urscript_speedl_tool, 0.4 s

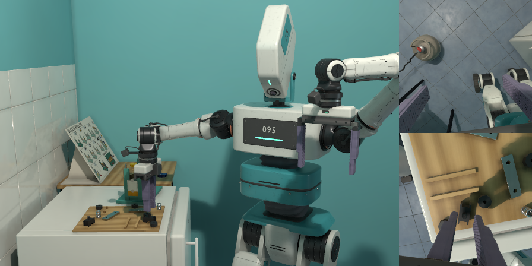R -185 541 1482, 0 100 0, 35 0 94, 28. L 340 308 1144, 0 100 0, -83 0 56, 128. Base. Camera 607, 0 18 98, 100 1 0

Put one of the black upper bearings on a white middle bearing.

speedl(in_tool([-0.002, -0.003, 0.050, 0.00, 0.00, 0.00]), a=5) # right
rq_move(255) # right
speedl(in_tool([0.000, 0.000, 0.000, 0.00, 0.00, 0.00]), a=5) # left
rq_move(0) # left
set_base([0.000, 0.000, 0.000])
